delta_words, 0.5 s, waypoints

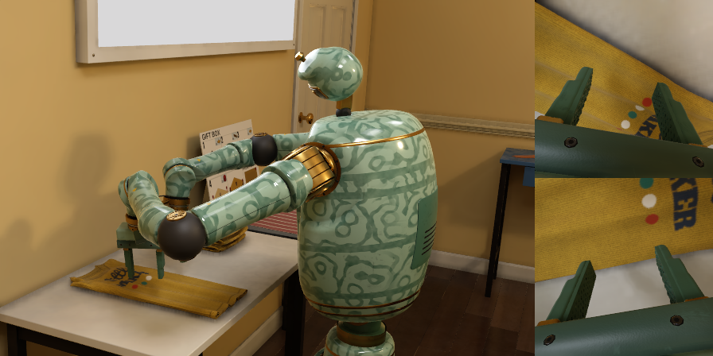R -221 614 1649, -6 99 -14, -92 0 40, 61. L -261 603 1496, 6 99 12, -99 5 10, 61. Base. Camera 685, 1 23 97, 100 -4 0

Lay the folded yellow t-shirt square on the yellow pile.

R left 2 down 23 away 1 tipaway 0 L left 19 down 39 away 25 tipaway 1 cw 19 tipleft 2 B500500500
